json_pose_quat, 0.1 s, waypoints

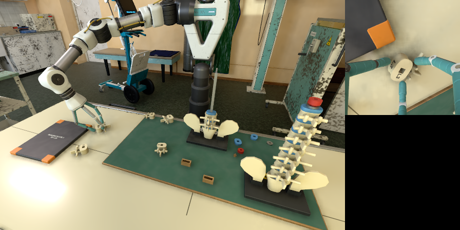R 509 -423 752, -27 29 -92, -63 67 40, 52, tips 0 -32 200, 28 16 200, -28 17 200. Base. Camera 1051 187 1253, -80 -30 -52, -35 94 -1
{"arm": {"position": [0.509, -0.423, 0.752], "rotation": [0.072, 0.358, -0.911, -0.189], "gripper": 0.052, "thumb": [0.000, -0.032, 0.200], "index": [0.028, 0.016, 0.200], "middle": [-0.028, 0.017, 0.200]}, "base": [0.000, 0.000, 0.000]}

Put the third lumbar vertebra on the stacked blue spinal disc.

{"arm": {"position": [0.510, -0.423, 0.751], "rotation": [0.071, 0.354, -0.913, -0.189], "gripper": 0.041, "thumb": [0.000, -0.027, 0.200], "index": [0.023, 0.013, 0.200], "middle": [-0.023, 0.014, 0.200]}, "base": [0.000, 0.001, 0.000]}
